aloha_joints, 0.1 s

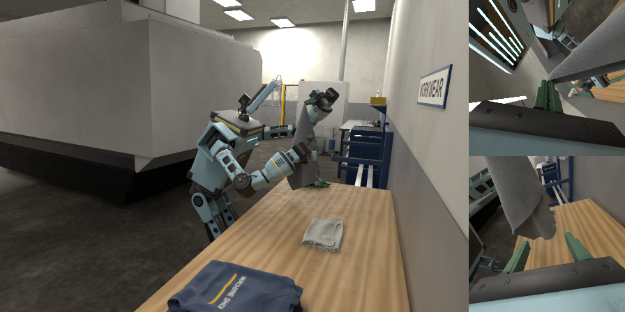R joints 75 36 -24 95 111 -82 -45, 523 -143 1121, 0 93 -37, 100 0 0, 70. L joints 116 10 -23 58 131 -106 -169, 459 66 1406, -54 -81 -23, 65 -24 -72, 3. Torso joints 440. Base. Camera 777 -1703 1449, -39 90 -20, 92 40 2
[2.018, 0.169, -0.399, 1.015, 2.281, -1.857, -2.957, 0.02, 1.301, 0.630, -0.427, 1.658, 1.936, -1.433, -0.777, 0.63, 0.440, 0.000, 0.000, 0.000]

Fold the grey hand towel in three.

[2.018, 0.168, -0.399, 1.014, 2.282, -1.857, -2.957, 0.00, 1.301, 0.630, -0.427, 1.657, 1.936, -1.433, -0.778, 0.63, 0.440, 0.000, 0.000, 0.000]
